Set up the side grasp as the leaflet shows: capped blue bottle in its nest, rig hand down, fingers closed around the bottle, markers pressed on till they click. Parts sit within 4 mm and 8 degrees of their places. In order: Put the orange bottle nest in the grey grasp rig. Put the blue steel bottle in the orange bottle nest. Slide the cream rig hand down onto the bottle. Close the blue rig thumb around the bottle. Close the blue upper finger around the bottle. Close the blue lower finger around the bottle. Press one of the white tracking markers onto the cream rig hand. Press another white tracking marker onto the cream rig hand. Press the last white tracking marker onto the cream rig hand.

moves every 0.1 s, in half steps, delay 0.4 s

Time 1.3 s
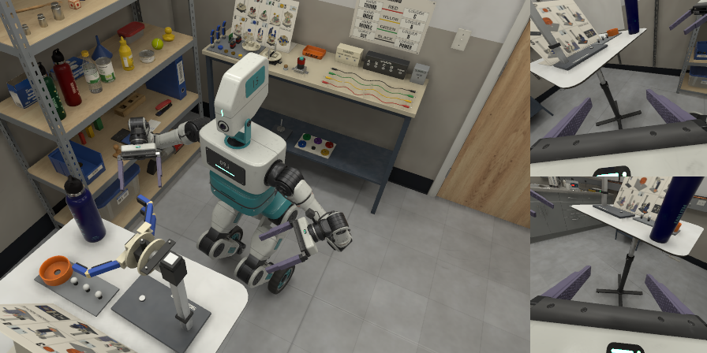C546 R392786506517545412402499481128e377818607 L509786436412543481483509598128e586823481

hold
R500496500 L500496500
R500486500e500486500 L500486500e500486500
R500474500e502474500 L500474500e498474502
R500462500e502462500 L500462500e500462502
R500454500e496452501 L500452500e501454496
R500446500e492446499 L500446500e503448491
R500452500e496452499 L500452500e501454496
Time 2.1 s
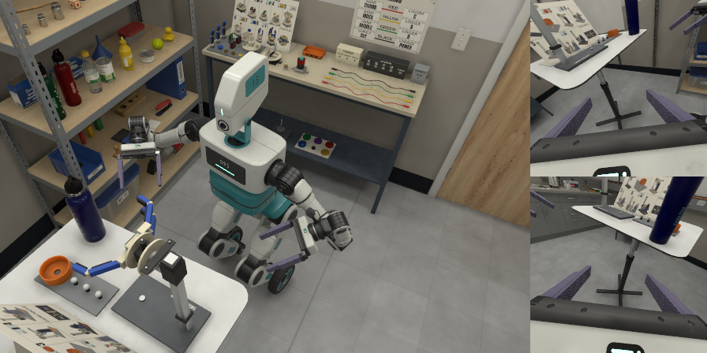C546 R392784506517545412402499481128e377817607 L509783436411543481483509598128e586822480

R500458500e500460500 L500458500e500460500
R500460500e502462500 L500460500e500462502
R500460500e502460500 L500460500e500460502
R500460500e502460500 L500460500e500460502
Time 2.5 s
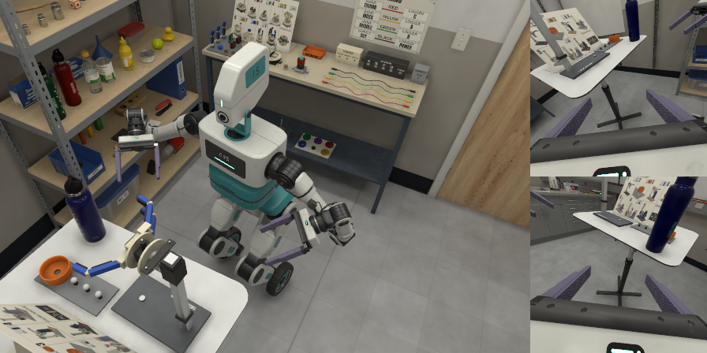C546 R392773506516545412402499481128e376807606 L509773436412543481483509598128e586812479

R500458500e500458500 L500458500e500458500
R500460500e500460500 L500460500e500460500
R500460500e500460500 L500460500e500462500
R500460500e500460500 L500460500e500462500
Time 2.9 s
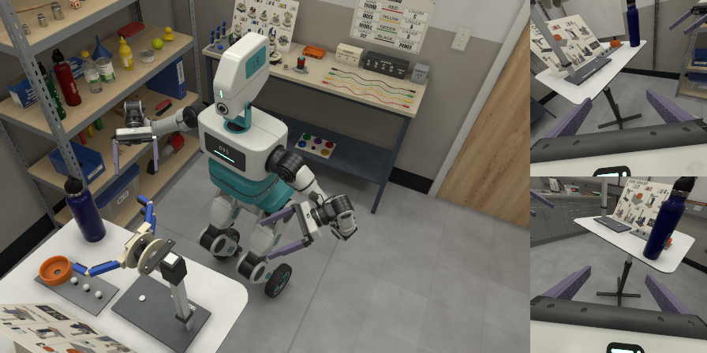C546 R391764506517545412402499481128e376797606 L509764436412543481483509598128e586803479

R500460500e500460500 L500460500e500460500
R500466500e504466499 L500466500e499464504
R500474500e510474500 L500476500e496472511
Re508486501 L500488500e495486509
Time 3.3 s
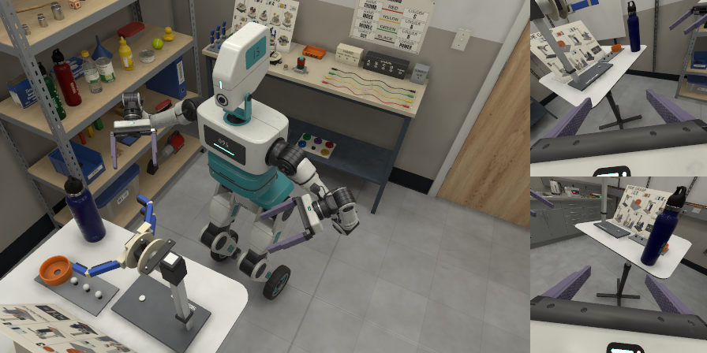C546 R391755506517545412402499481128e376789606 L509755436412543481483509598128e586794479

R500496500
hold
hold
hold
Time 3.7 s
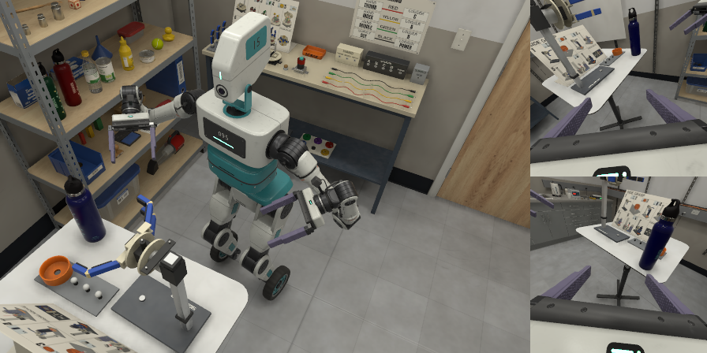C546 R392749506517545412402499481128e377781607 L509748436412543481483509598128e586786480

R500500500
B497500504
B490500514
B482500527
R504498501 L505498503 B473499540
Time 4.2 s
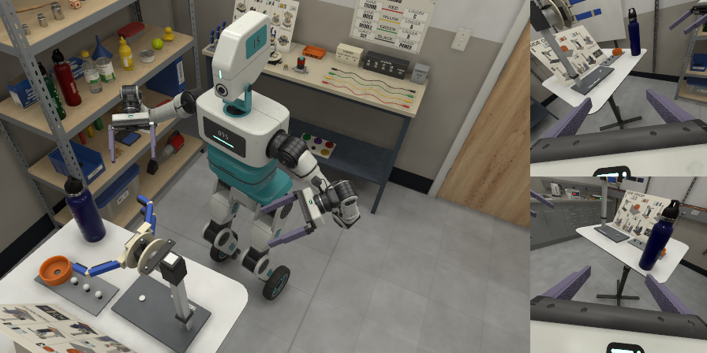C546 R392749506517545412402499481128e377781607 L509748436412543481483509598128e586786481

B466498551
L502498502 B459498560
R500498500 L502498502 B455497567
R502498500 B451497572
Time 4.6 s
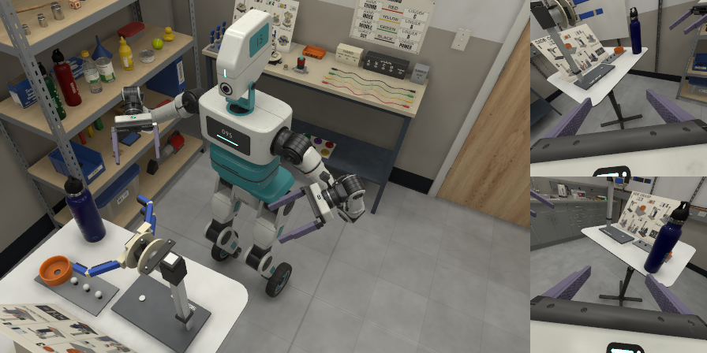C546 R398749504522545413403499475128e378781605 L519748441413543476478509597128e591785488

B450497575
B450496575
L500500500 B451496573
B453497569
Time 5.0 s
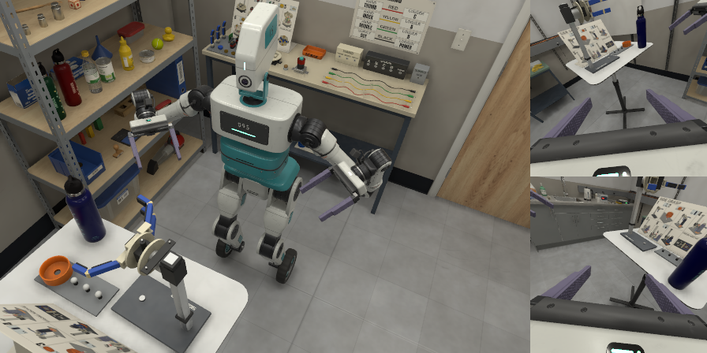C546 R419749503537545419409499458128e380781598 L550748464419543460460509591128e611786521

B458498563
B464498554
B471498544
B479499532
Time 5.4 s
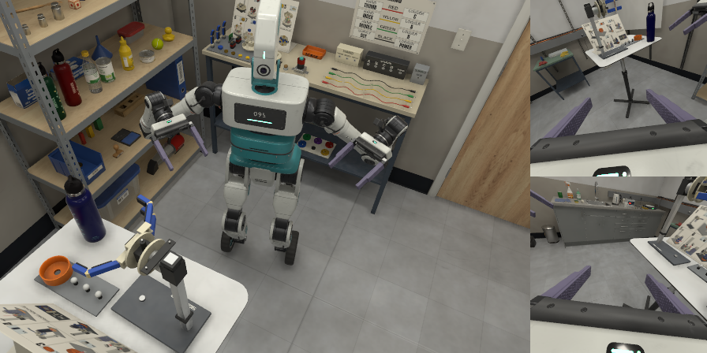C546 R444749507555545430421499438128e385780591 L581748499430542443440509580128e627786567

R498500498 L497500496 B487500520
R498502498 B495500509
L497502496 B503500508
B510500517
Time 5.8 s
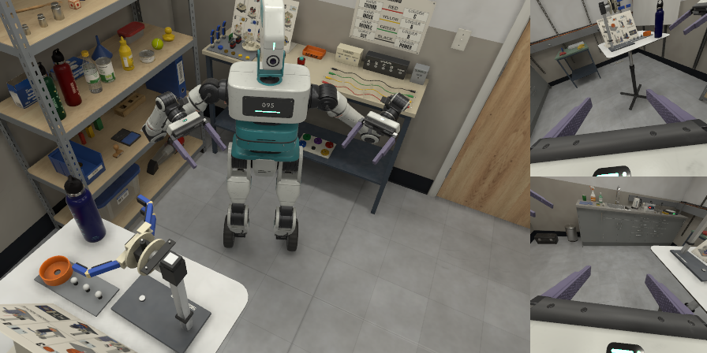C546 R461749513565545439432499427128e389780586 L597748526439542433429509570128e632786604

B516501530
L502500500 B521501542
L502500500 B526501553
R502500498 L502500500 B531502562
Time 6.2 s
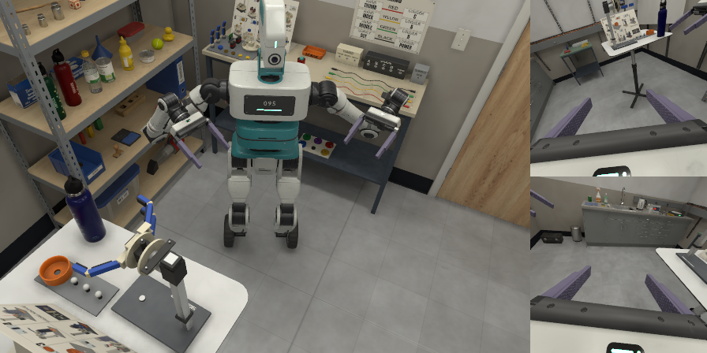C546 R464749512567545441435499424128e390781584 L599748530442543430426509567128e632786612

B534502568
B536503573
B538503576
B539503576
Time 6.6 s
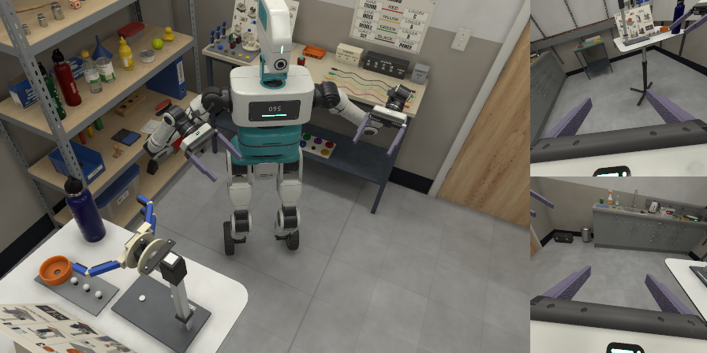C546 R479749496575545451446499416128e396781561 L611748533452543423418509556128e633786617

B538502575
B536502572
B533502567
B530502560
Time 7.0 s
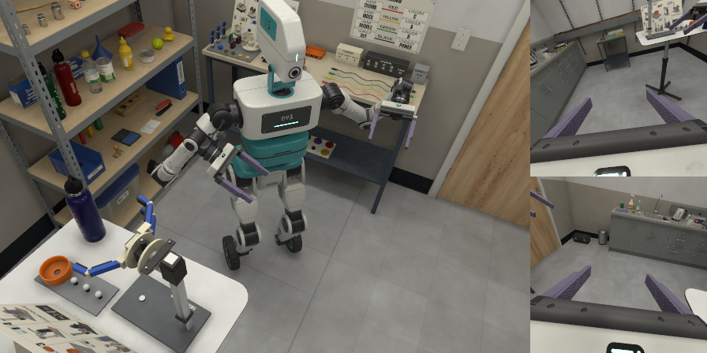C546 R509749476584545469466499406128e412780521 L629748541470542414407509536128e631786628

B526502551
B521501541
R498498500 B515500530
R496498501 B508500518
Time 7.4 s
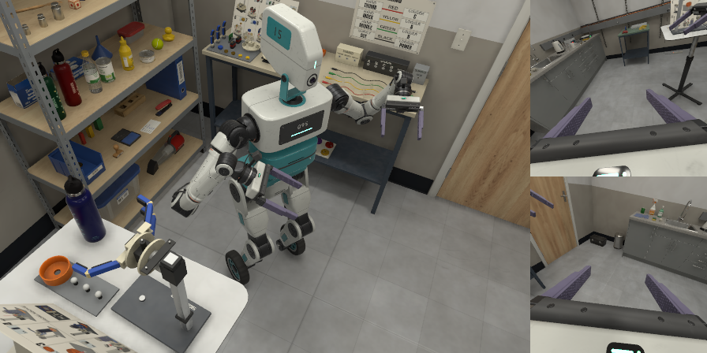C546 R540749463588545487486499401128e437780485 L644748552489543410402509516128e627786638

L498498498 B503500505
B501500496
R498500500 B503500489
B506500484
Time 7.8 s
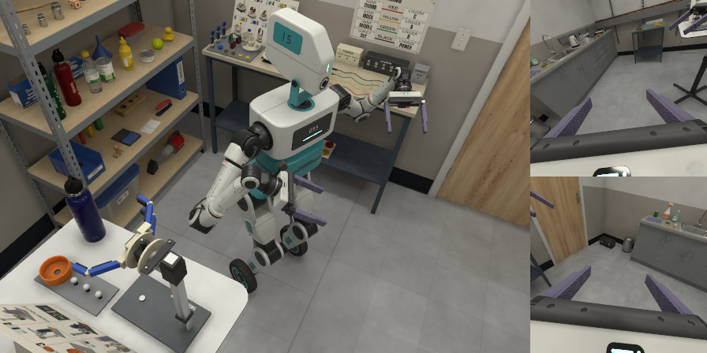C546 R558749459589545498498499400128e455780467 L651748559500543410400509505128e624786643

B509500477
R500500498 L500502498 B512500471
L500500498 B514499465
B515499460
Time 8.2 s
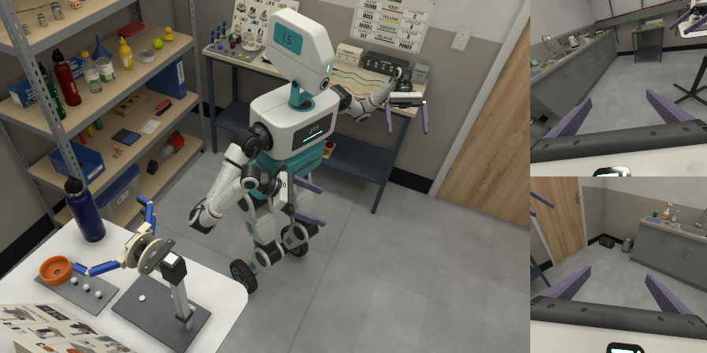C546 R557749458589545496496499400128e456781467 L652748556498543410401509506128e625785642

L500500498 B517499454
B519499449
R500500500 B521499444
B523499440
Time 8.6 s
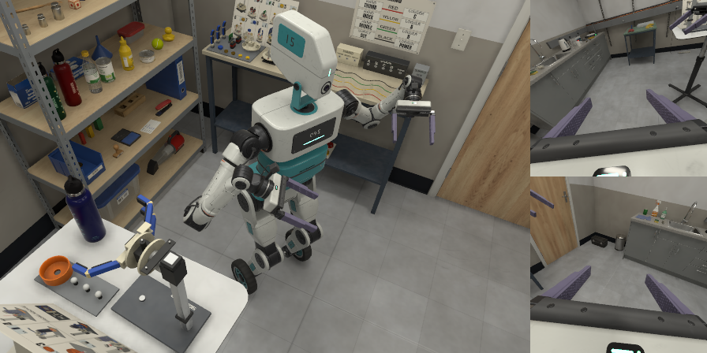C546 R549749451588545488487499401128e450781470 L653748540489543410402509516128e634785630

B524499435
B526499431
B527498427
L500500498 B528498424
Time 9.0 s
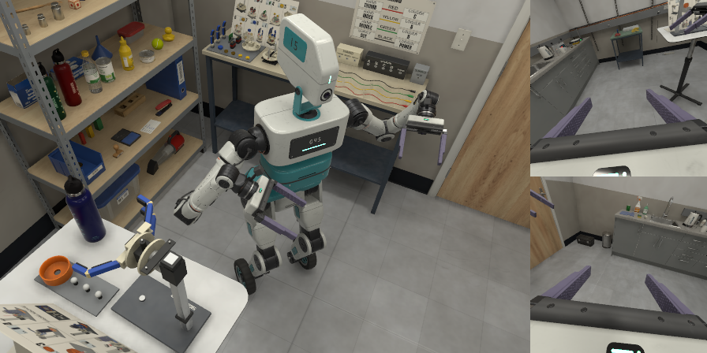C546 R535749443585545474471499404128e441781476 L652748514475543413405509531128e647785606

B529498422
R498500500 B530498420
B531497418
B531497416
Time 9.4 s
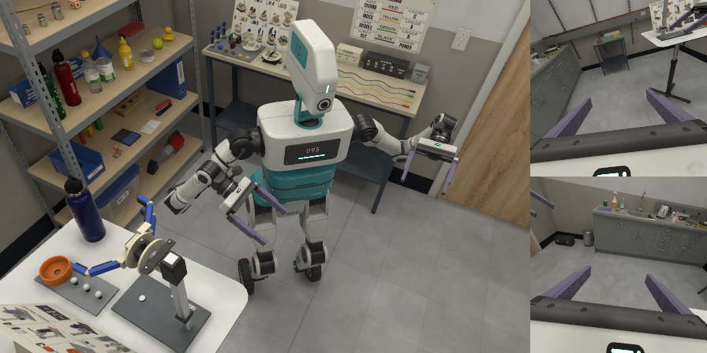C546 R515749435578545456451499413128e430781488 L644748479457543420414509551128e659785572

B531498415
B531498415
B532498416
B532497416
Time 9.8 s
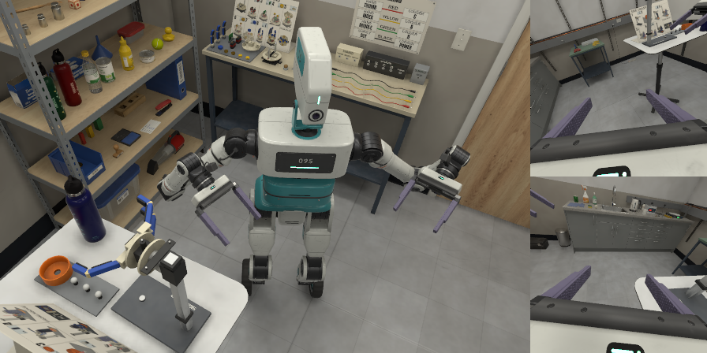C546 R490749432564545438431499427128e421781503 L626748443439543433429509570128e663785530

B531497417
B530498419
B529498421
B528498423
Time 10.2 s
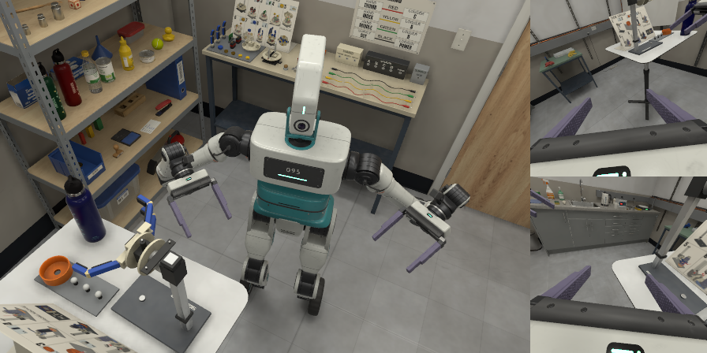C546 R464749435546545424415499447128e416781522 L599748411424543451450509586128e657785485

B528498426
B527498429
B525498433
B523499437
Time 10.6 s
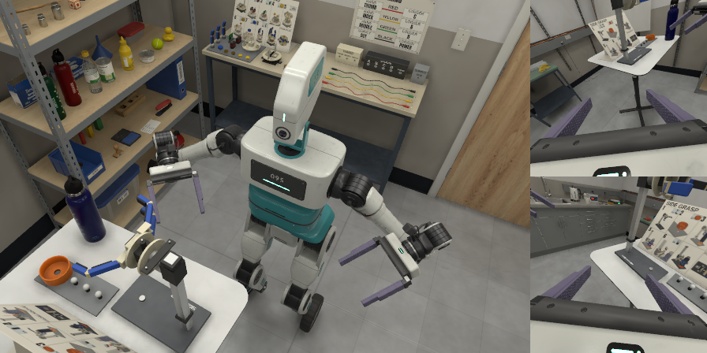C546 R441749444526545415405499470128e415781540 L565748388414543471472508596128e640785445

B521499442
B520499446
B518499451
B516500457
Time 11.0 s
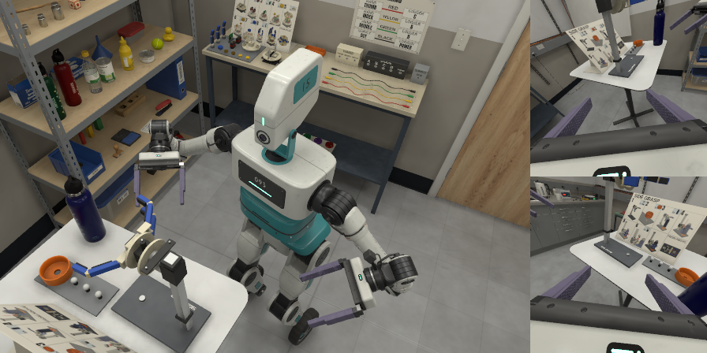C546 R423749457508545411400499491128e418781556 L532748375410543490493509599128e617785415

B514500463
R502500498 L504500499 B512500468
B510499474
B507500480
